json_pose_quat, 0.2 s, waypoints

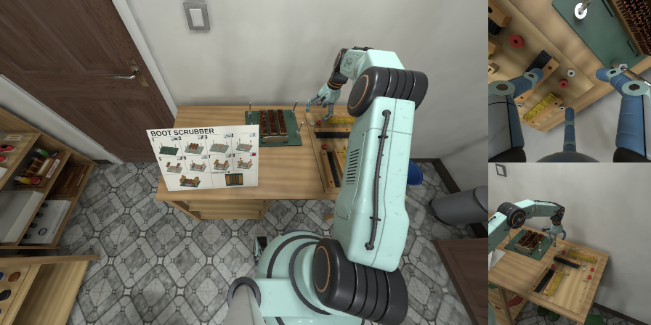R 648 -168 138, 3 0 -100, 96 28 3, 90, tips 0 -53 147, 46 27 147, -46 26 147. Base. Head 0 62. Camera 34 210 741, 47 0 -88, 0 -100 0
{"arm": {"position": [0.648, -0.168, 0.138], "rotation": [0.011, 0.600, 0.800, 0.008], "gripper": 0.090, "thumb": [0.000, -0.053, 0.147], "index": [0.046, 0.027, 0.147], "middle": [-0.046, 0.026, 0.147]}, "base": [0.000, 0.000, 0.000], "head": [0.001, 1.082]}

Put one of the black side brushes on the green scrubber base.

{"arm": {"position": [0.628, -0.218, 0.118], "rotation": [0.008, 0.645, 0.764, 0.004], "gripper": 0.091, "thumb": [0.000, -0.054, 0.146], "index": [0.047, 0.027, 0.147], "middle": [-0.046, 0.027, 0.147]}, "base": [0.000, -0.001, 0.000], "head": [-0.002, 1.077]}
